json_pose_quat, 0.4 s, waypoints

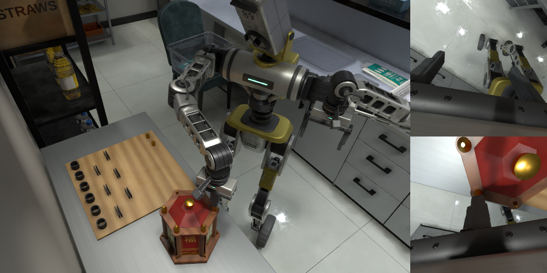R 522 51 225, 0 0 -100, 4 -100 0, 0. L 220 271 354, 0 0 -100, 0 -100 0, 110. Base. Camera 1013 260 1010, -64 -33 -69, -48 88 3
{"right": {"position": [0.522, 0.051, 0.225], "rotation": [0.002, -1.000, -0.020, 0.001], "gripper": 0.000}, "left": {"position": [0.220, 0.271, 0.354], "rotation": [0.000, 1.000, 0.001, 0.000], "gripper": 0.110}, "base": [0.000, 0.000, 0.000]}

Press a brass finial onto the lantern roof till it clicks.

{"right": {"position": [0.522, 0.051, 0.205]}}
